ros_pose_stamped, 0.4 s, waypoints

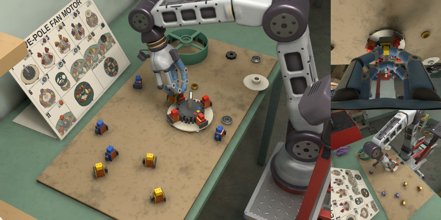R 706 110 111, -41 0 -91, 0 -100 0, 9, tips 18 -11 146, 18 14 147, -18 7 144, -18 -4 144. Base. Camera 240 1013 1005, 35 -63 -70, -88 -48 -1
pose: {position: {x: 0.7063, y: 0.1104, z: 0.1111}, orientation: {x: -0.978, y: 0.000, z: 0.208, w: 0.002}}
gripper: {position: 0.0087}
thumb: {thumb_x: 0.0184, thumb_y: -0.0111, thumb_z: 0.1465}
index: {index_x: 0.0184, index_y: 0.0136, index_z: 0.1467}
middle: {middle_x: -0.0184, middle_y: 0.0073, middle_z: 0.1439}
ring: {ring_x: -0.0184, ring_y: -0.0044, ring_z: 0.1437}
base: {forward: 0.0000, left: 0.0000, turn_left: 0.000}

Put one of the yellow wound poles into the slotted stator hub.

pose: {position: {x: 0.7058, y: 0.1115, z: 0.1060}, orientation: {x: -0.975, y: -0.004, z: 0.221, w: -0.002}}
gripper: {position: 0.0000}
thumb: {thumb_x: 0.0184, thumb_y: -0.0006, thumb_z: 0.1416}
index: {index_x: 0.0184, index_y: -0.0026, index_z: 0.1390}
middle: {middle_x: -0.0184, middle_y: -0.0002, middle_z: 0.1400}
ring: {ring_x: -0.0184, ring_y: 0.0041, ring_z: 0.1392}
base: {forward: 0.0001, left: -0.0002, turn_left: 0.000}
